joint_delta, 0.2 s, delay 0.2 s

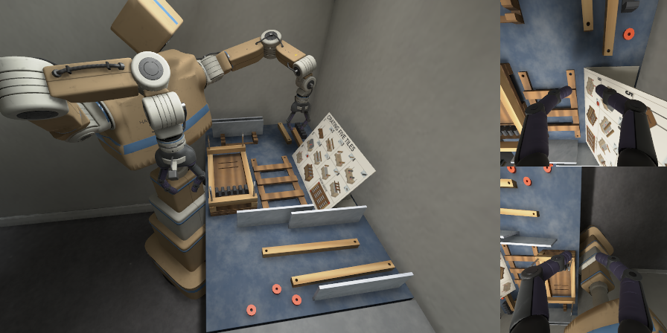R joints 134 20 -111 94 -84 39 -68, 387 -200 351, 0 0 -100, -69 -72 0, 36, tips 0 -27 146, 0 26 147. L joints 127 60 -140 88 -73 19 -21, 370 510 183, 0 -1 -100, 69 73 -1, 36, tips 0 27 146, 0 -26 146. Torso joints 541. Base. Camera 779 -429 821, -44 59 -68, 79 61 2

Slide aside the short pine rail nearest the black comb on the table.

R503499499497498503496500t500500500i500499500 L327521564242532516268501t500500500i500499500 T498 B500500500
